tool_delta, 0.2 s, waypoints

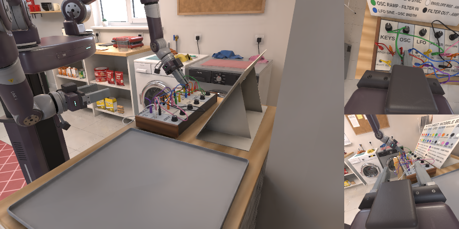R -250 233 717, 69 -1 72, 72 1 -69, 70. L 49 315 1048, 54 76 -36, -56 1 -83, 10. Base. Camera 1286, -1 42 91, 100 3 0

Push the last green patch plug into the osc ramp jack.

R500500500 L492500509500500500490 B500500500
